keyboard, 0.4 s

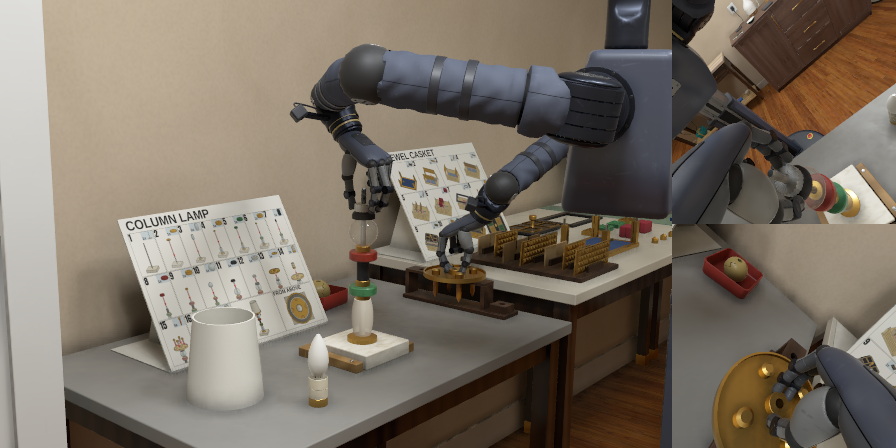R 276 472 1951, 0 100 0, -79 0 62, 20, tips 15 27 124, 24 62 125, 6 62 125, -10 40 63, -21 39 57. L 53 265 1597, 0 100 0, -72 1 70, 39, tips 16 -19 124, 24 -73 126, 6 -74 125, -10 -40 65, -21 -39 58. Base. Camera 560, 0 19 98, 100 0 0

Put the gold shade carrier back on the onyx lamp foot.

R> r19 x15 ring 0 0 -5 little 1 0 -2 L> r30 q1 z11 thumb -1 5 0 index 0 -6 0 middle 0 -6 0 little -1 0 1
